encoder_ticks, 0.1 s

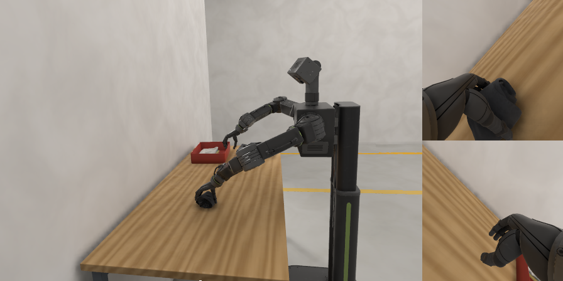R joints 108 70 -118 125 49 -54 67, 507 -260 208, 10 1 -99, 99 6 10, 36, tips 12 15 104, 18 64 105, 3 63 105, -11 64 102, -23 66 92. L joints 74 37 -108 93 25 -45 81, 577 123 26, 11 -2 -99, -97 20 -11, 81, tips 13 10 103, 18 -89 104, 3 -89 105, -11 -90 102, -23 -86 87. Torso joints 749. Base. Camera 205 1563 676, 22 -95 -22, -98 -21 -6
3281,2846,707,3468,2606,1432,2808,36,12,15,104,18,64,105,3,63,105,-11,64,102,-23,66,92,2891,2470,816,3112,2331,1538,2970,81,13,10,103,18,-89,104,3,-89,105,-11,-90,102,-23,-86,87,749,0,0,2048

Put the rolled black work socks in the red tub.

3281,2846,707,3468,2606,1432,2808,35,12,15,104,18,63,105,3,63,105,-11,64,102,-23,66,92,2886,2467,817,3106,2325,1541,2973,80,12,10,103,18,-89,104,3,-89,105,-11,-90,102,-23,-88,86,749,0,0,2048
